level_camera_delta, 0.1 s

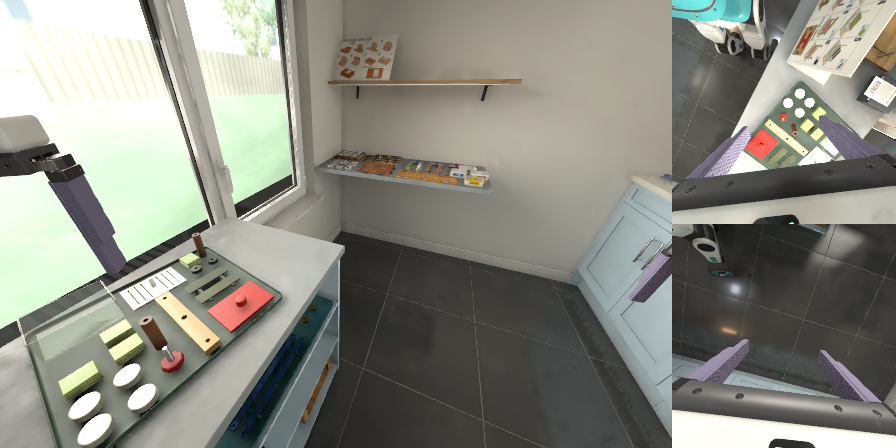R 639 392 292, 0 100 0, 26 0 96, 128. L -345 187 211, 0 100 0, -97 0 -26, 128. Base. Camera 522, 0 50 86, 100 0 0

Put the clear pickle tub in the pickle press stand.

R499500502500500500500 L499500500 B503500527
